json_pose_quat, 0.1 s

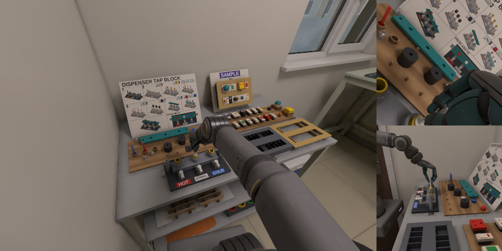R 408 37 107, 0 0 -100, 99 15 0, 1, tips 13 33 105, 18 46 105, 3 48 106. Camera 24 142 539, 77 -15 -62, -20 -98 0
{"arm": {"position": [0.408, 0.037, 0.107], "rotation": [0.001, 0.653, 0.757, 0.001], "gripper": 0.001, "thumb": [0.013, 0.033, 0.105], "index": [0.018, 0.046, 0.105], "middle": [0.003, 0.048, 0.106]}}

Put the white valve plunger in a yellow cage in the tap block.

{"arm": {"position": [0.408, 0.037, 0.099], "gripper": 0.000, "thumb": [0.013, 0.034, 0.104], "middle": [0.004, 0.047, 0.105]}}
